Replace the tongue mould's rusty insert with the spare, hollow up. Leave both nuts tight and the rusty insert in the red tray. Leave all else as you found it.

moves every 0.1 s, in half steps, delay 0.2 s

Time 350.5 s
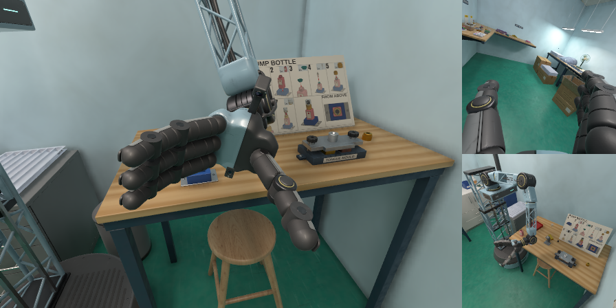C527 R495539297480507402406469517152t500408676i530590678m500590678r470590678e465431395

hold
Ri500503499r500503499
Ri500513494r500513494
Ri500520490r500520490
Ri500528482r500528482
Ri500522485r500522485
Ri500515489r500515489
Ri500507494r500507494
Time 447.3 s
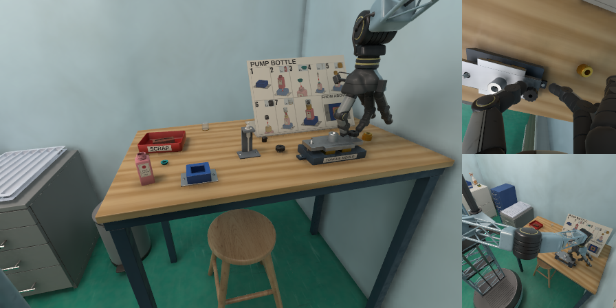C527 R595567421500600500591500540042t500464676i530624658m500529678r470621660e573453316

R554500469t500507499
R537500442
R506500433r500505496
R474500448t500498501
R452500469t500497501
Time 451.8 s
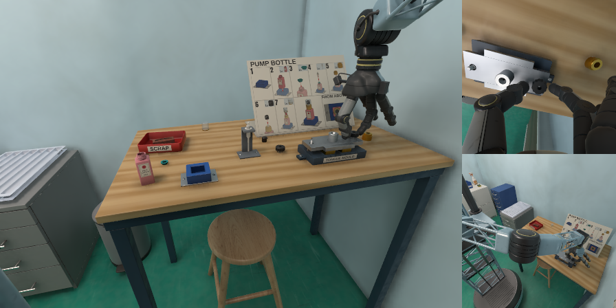C527 R591567412500600500592500540037t500469676i530625657m500529678r470625657e578448308

R500498500500506500500t500505500m500495500
R500500500500534500500t500505500m500501500e495484511
R498500499500566500500t500501500m500498499
R498498499500580500500t500507497i500497503m500486495r500497502
R500500500500582500500t500515494i500493506m500473489r500494505
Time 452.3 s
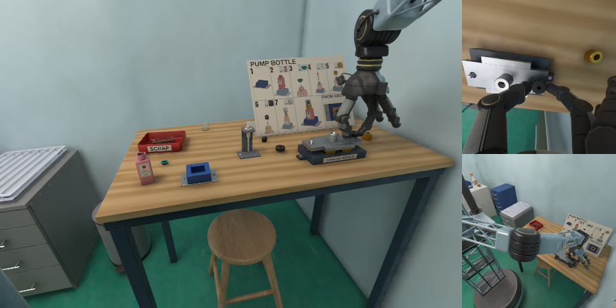C527 R591567412500600500599500514028t500474676i530625657m500525678r470625657e577446310

R500500500501582498500t500522491i500493506m500464484r500493506
R500498500501582498500i500492506r500492506
R500498500502582501500i500492506r500492506
R502498501502584501500i500492506m500467485r500492506
R502498501500584500500i500492505r500492505
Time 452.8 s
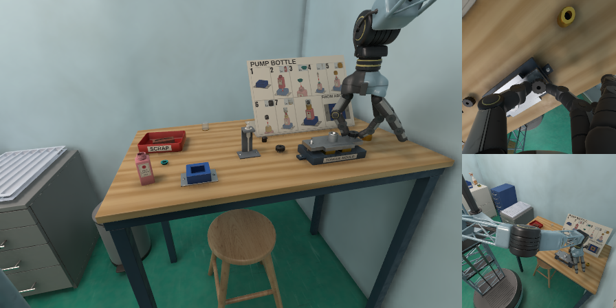C527 R591567412500600500579500439024t500475675i530615664m500522677r470615665e577443311

R502498501500582500500i500492505r500492505
R502498501500582500500i500492505r500492505
R502498501500582500500i500492505r500492505
R503498499501576498500i500492505r500492504e493480512
R503498499501562498500
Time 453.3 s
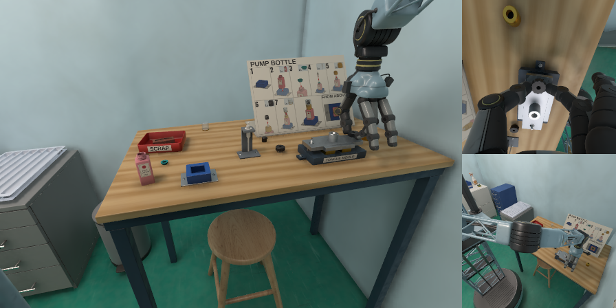C527 R591567412500600500512500401024t500475675i530604672m500522677r470603672e575440314

R504498500500552500500
R505498498500550500500i500499500r500496501
R503498497500550500500
R503498497500550500500
R504498495500550500500i500498501
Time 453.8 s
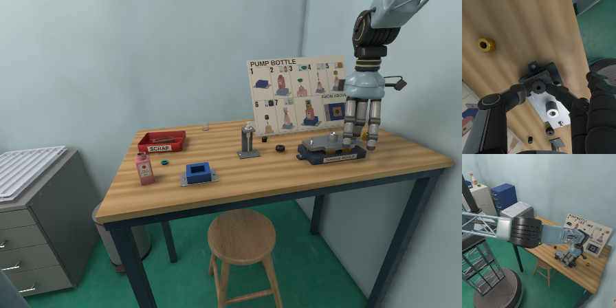C527 R591567413500600500460500408023t500475675i530598675m500522677r470595676e574436316

R504498495500550500500
R504498495500550500500
R504498495501550498500
R504498495499552497500
R505498493498552499500e491486511
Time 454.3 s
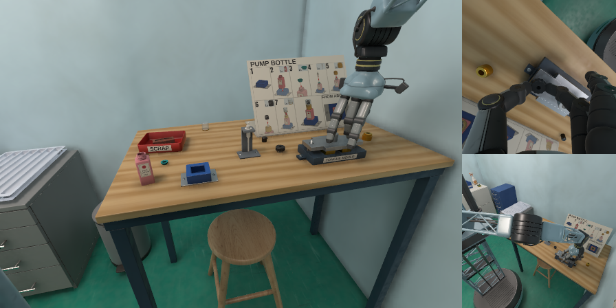C527 R591567413500600501426500433023t500475675i530596676m500522677r470594676e573435317

R503498493500550500500e492482508
R503498493500550500500
R504498491500552500500
R503498493500552500500
R502498496500550500500
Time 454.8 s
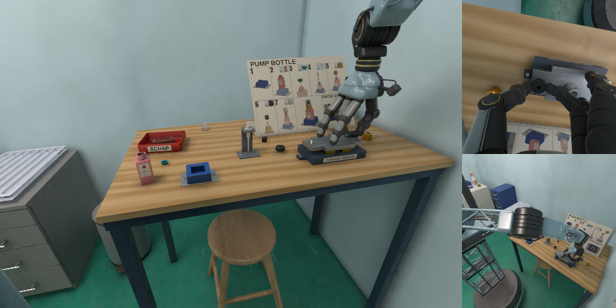C527 R591567413500600500402500480023t500475675i530596676m500521677r470594676e570431320

R502498496500552500500
R502498496500546500500
R502498496498532499500
R500498500500486500500
hold
